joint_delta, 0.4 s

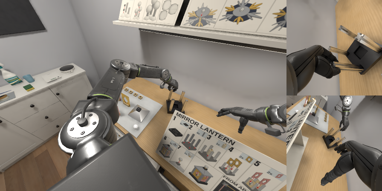R joints 95 23 -102 75 118 -50 -37, 579 0 241, 0 0 -100, 20 98 0, 81, tips 13 -10 103, 18 89 104, 3 90 105, -11 90 102, -24 88 86. L joints 88 56 -109 69 112 -31 -51, 643 379 159, 24 21 -95, -68 73 -1, 13, tips 12 -26 104, 18 -51 106, 4 -52 106, -11 -46 103, -23 -47 92. Torso joints 830. Base. Head 52 44. Camera 107 66 654, 45 57 -69, 78 -62 0

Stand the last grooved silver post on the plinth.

R499498500496501499498500t500500500 L502496487507477515520487t501486495i499510496m500506497r500500500l500500500 B500500500
